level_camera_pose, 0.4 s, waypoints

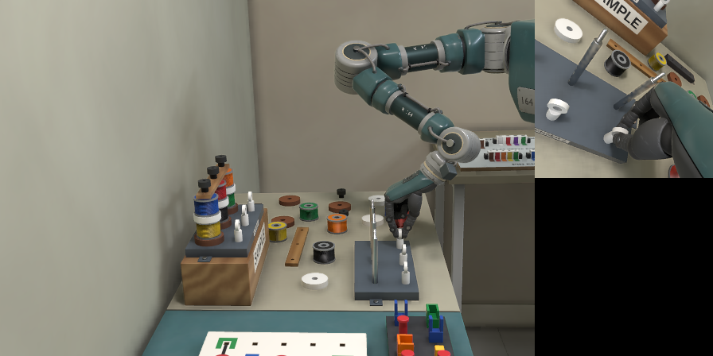R 255 565 1376, -5 100 2, -97 -5 24, 0, tips 15 42 125, 17 56 125, 7 44 66, -10 42 59, -21 41 53. Base. Camera 620, -2 30 95, 100 6 0
R564641594495600502403495524000t500500500i500500500m500500500r500500500l500500500 B500500500

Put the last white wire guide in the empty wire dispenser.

R564637594495600502403495524000t500497500i499504500m500500499r500500499l500500499
